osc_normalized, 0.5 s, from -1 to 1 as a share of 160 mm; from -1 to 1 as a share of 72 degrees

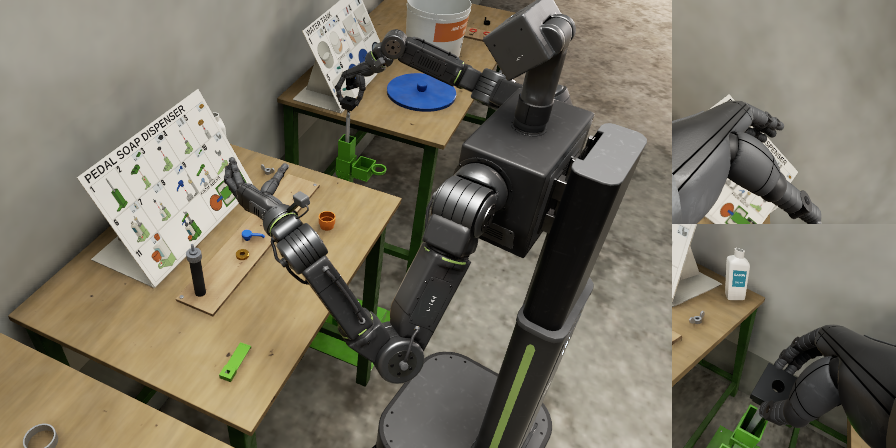R 636 -244 1002, -6 34 -94, 98 19 0, 34, tips 13 14 104, 20 61 105, 5 61 105, -9 36 47, -18 35 43. L 429 366 1221, 55 -82 16, -83 -56 -6, 81, tips 13 10 103, 18 -89 104, 3 -89 105, -11 -90 102, -24 -88 86. Base. Camera -233 1066 1934, 42 -61 -67, -81 -58 3

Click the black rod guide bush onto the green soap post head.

[-0.001, -0.002, -0.146, 0.000, 0.000, 0.000, 0.51, 0.000, 0.000, 0.000, 0.000, 0.000, 0.000, 0.000, 0.000, 0.000, 0.000, 0.000, 0.000, 0.000, 0.000, 0.000, 0.000, 0.000, 0.000, 0.000, 0.000, 0.000, -1.00, 0.000, 0.000, 0.000, 0.000, 0.000, 0.000, 0.000, 0.000, 0.000, 0.000, 0.000, 0.000, 0.000, 0.000, 0.000, 0.000, 0.000, 0.000]
